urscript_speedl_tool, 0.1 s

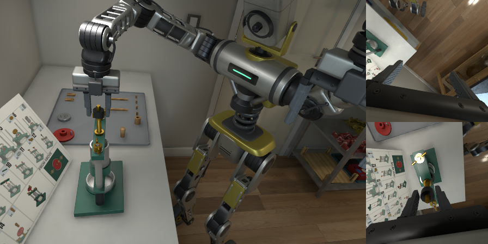R -170 414 581, 0 100 0, 99 0 16, 38. L 261 204 303, 0 100 0, 68 0 -73, 110. Base. Camera 739, 10 57 81, 99 -17 0

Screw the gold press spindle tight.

speedl(in_tool([0.000, 0.000, 0.000, -0.03, 0.02, -0.15]), a=5) # right
rq_move(153) # right
speedl(in_tool([0.000, 0.000, 0.000, 0.00, 0.00, 0.00]), a=5) # left
rq_move(0) # left
set_base([0.000, 0.000, 0.00])
